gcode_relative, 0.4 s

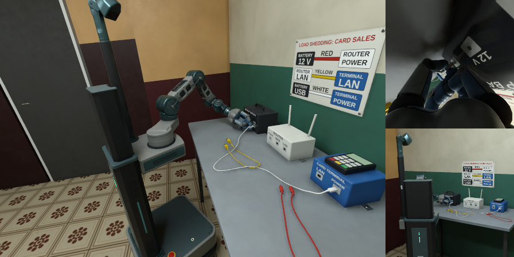R 604 -178 52, 21 -89 -40, 4 -40 92, 0, tips 0 -18 161, -23 0 97, 0 1 151, 15 0 128. Base. Camera -264 -824 497, 51 77 -39, 81 -58 -10

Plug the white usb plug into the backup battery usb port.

G91 G1 X4.3 Y-2.4 Z0.6 A0.0 B0.0 C0.0 S0.0
